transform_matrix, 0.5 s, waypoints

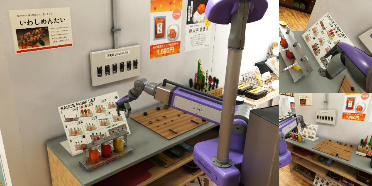R 534 433 223, -1 1 -100, 75 67 0, 22, tips 15 20 122, 15 76 123, 6 36 87, -8 31 78, -18 32 70. Base. Camera -859 898 925, 86 -35 -36, -38 -92 0
matrix: -0.666 0.746 -0.007 0.534 0.746 0.666 0.012 0.433 0.013 0.003 -1.000 0.223; gripper: 0.022; thumb: 0.015 0.020 0.122; index: 0.015 0.076 0.123; middle: 0.006 0.036 0.087; ring: -0.008 0.031 0.078; little: -0.018 0.032 0.070
base: 0.000 0.000 0.000

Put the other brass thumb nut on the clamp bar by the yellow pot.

matrix: -0.436 0.900 0.000 0.608 0.900 0.436 0.002 0.246 0.002 0.001 -1.000 0.199; middle: 0.006 0.037 0.087; ring: -0.008 0.031 0.077
